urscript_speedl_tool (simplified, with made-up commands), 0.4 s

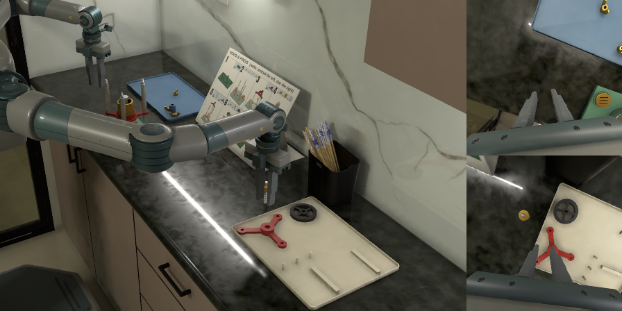R 105 1047 1487, 0 100 0, 72 0 -69, 29. L -510 1044 2239, 0 100 1, 88 0 -48, 37. Base. Camera 1140, 1 52 85, 100 -1 0

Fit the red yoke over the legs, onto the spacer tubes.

right: speedl(in_tool([-0.037, 0.050, 0.017, 0.00, 0.00, 0.00]), a=5)
right: rq_move(135)
left: speedl(in_tool([0.000, 0.000, 0.000, 0.00, 0.00, 0.00]), a=5)
left: rq_move(182)
set_base([0.000, 0.000, 0.000])
